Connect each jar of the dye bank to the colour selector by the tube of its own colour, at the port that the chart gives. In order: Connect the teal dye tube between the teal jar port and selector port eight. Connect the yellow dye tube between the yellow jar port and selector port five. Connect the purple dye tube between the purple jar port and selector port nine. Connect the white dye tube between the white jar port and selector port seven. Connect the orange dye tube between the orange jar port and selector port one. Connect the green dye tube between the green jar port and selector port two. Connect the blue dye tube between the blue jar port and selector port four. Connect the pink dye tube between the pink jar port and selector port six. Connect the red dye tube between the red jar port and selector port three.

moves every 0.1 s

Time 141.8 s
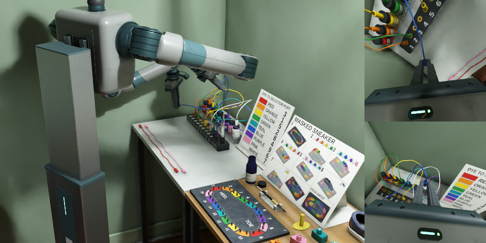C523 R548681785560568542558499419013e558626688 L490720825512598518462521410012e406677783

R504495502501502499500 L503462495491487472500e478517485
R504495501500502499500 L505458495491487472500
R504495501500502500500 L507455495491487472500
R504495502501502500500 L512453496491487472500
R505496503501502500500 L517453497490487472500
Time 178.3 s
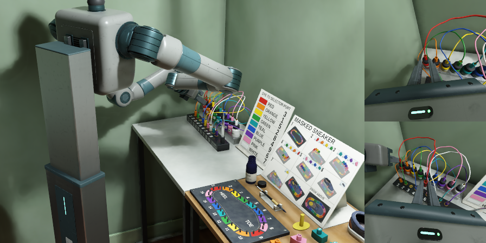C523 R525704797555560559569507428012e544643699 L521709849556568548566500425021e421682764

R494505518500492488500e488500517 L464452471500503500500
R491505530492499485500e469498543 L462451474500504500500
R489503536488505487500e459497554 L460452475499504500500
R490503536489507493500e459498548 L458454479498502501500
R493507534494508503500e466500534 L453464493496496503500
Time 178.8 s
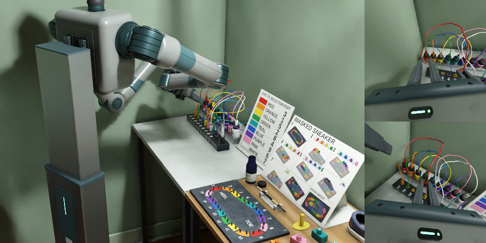C523 R521707810565556552568488428012e533643713 L504688839557568545563499422021e412688760

R497513533499508511500e472504523 L451477508494490505500
R499530528502509514500e472512516 L458488514496489505500
R500545522503509513500e468520512 L470494511499492503500
R500549514502507508500e468522508 L482497505502497501500
R499544506e473520504 L490499501503499499500
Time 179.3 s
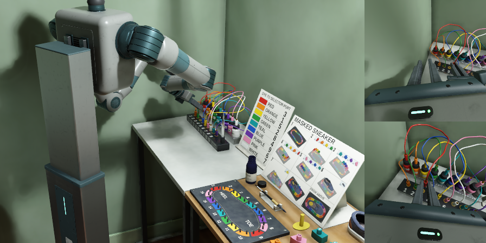C523 R521723822561566544559499419012e519648721 L489684843549572549571500429021e409688763

R499532500501501502500
R499520498
R500510498
hold
L500499499
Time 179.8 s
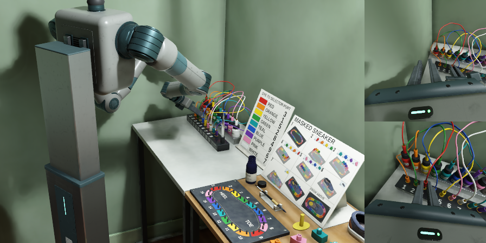C523 R521730822560566544559501419012e514653721 L489684843550571550571500430021e407688762

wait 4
R500498498
L500499498
hold
hold
R500502499499500500500
R501505499
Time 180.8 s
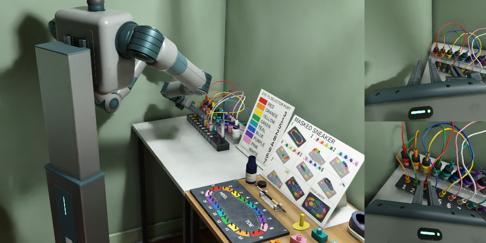C523 R521730822561566544559500419012e514653721 L489684843550571550571500430021e407689762

R500508499
R500508498
R500508498
R500508498
R500509499
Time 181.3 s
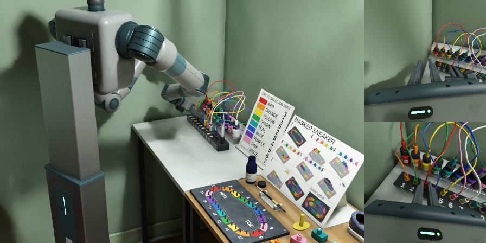C523 R521734822561567544559500419012e512654721 L489684843550571550571500430021e407689762

R499510498
R499512498
R500513498
R500514498
hold
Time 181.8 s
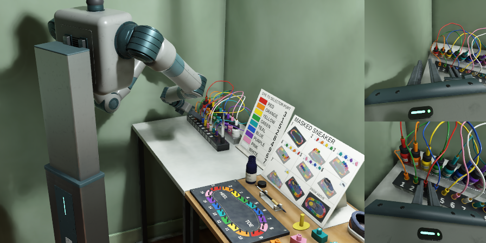C523 R521736822562565544558500419012e509656721 L488684842550571550571500430021e407688762

hold
hold
R500506498
R500502497
R500499497
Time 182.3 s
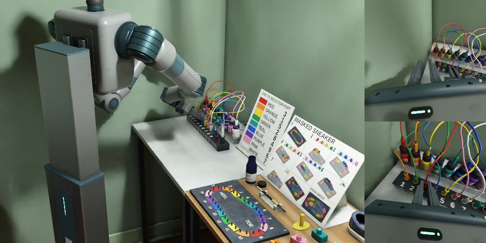C523 R521736822561565544559500419012e510656721 L489684843550571550571500430021e407688762

R499497498
hold
R499497498
hold
hold
R500498498
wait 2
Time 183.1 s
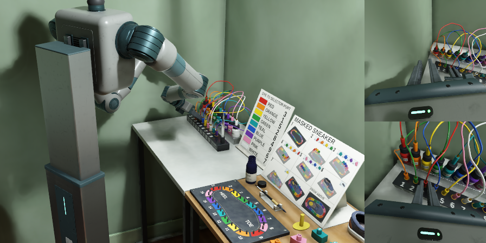C523 R521736822560567544559500419012e511656721 L489684843550571550571500430021e407689762

hold
R500498498500500500510
R500498498500500500509
R499498498
R497496497 L497495495
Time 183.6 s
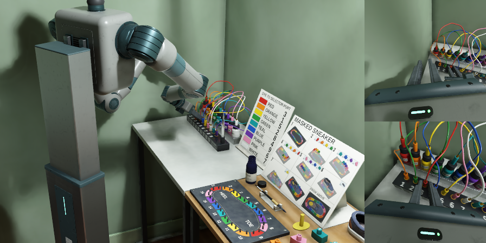C523 R521736822560567544559500419021e511655721 L489684843550571550571500430021e407689762

R493492494 L494490490
R484481487 L489486479
R474470478 L487484468
R470464466e524495487 L488488463500501500500
R473465454500499501500e530496481 L492493466
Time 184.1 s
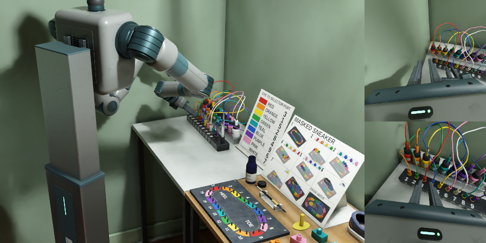C523 R512726813560567544559500419021e517655717 L484679832550570550571500429021e406690757

R479469444501498502500e535498473 L495498472
R485474439501497503500e537500466 L498499476
R488477436501497503500e536501462 L498500477
R489478435501496504540e533501461 L497500477500500500540
R489479436501496504540e531500460 L496499478501500500540
